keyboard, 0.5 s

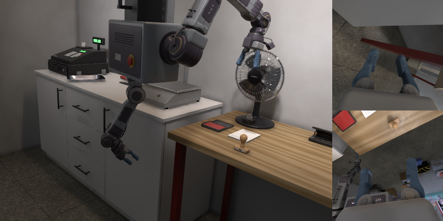R 340 150 1194, -19 97 -13, 57 0 -82, 72. L -130 710 1392, 72 67 19, 70 -67 -25, 36. Base. Camera 866, 2 29 96, 100 -6 0

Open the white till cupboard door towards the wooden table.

L> a62 r47 w89 i10 e5 j3
